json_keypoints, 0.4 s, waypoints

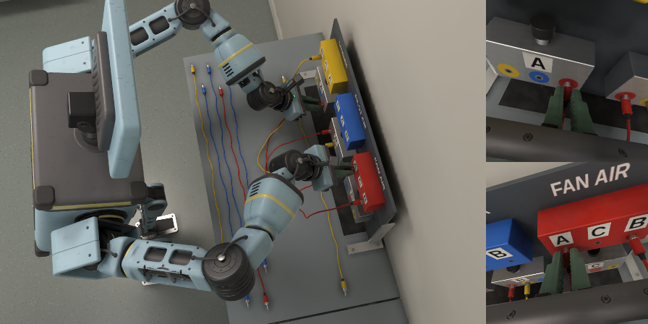R 691 -137 244, 81 2 -59, 1 -100 -2, 11. L 683 133 109, 81 1 -59, 1 -100 0, 11. Base. Camera 374 -564 1553, 3 36 -93, 98 -18 -3
{"right": {"points": [594.7, -138.9, 314.7, 691.2, -120.9, 243.9, 691.6, -152.1, 243.4]}, "left": {"points": [586.4, 132.5, 180.2, 683.5, 117.7, 109.5, 683.2, 149.0, 109.4]}, "base": [0.0, 0.0, 0.000]}

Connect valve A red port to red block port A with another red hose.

{"right": {"points": [593.0, -138.1, 314.9, 689.2, -114.1, 243.8, 689.8, -158.4, 243.4]}, "left": {"points": [585.3, 132.4, 180.7, 682.0, 111.4, 109.4, 681.6, 155.7, 109.5]}, "base": [-1.1, 0.0, 0.000]}
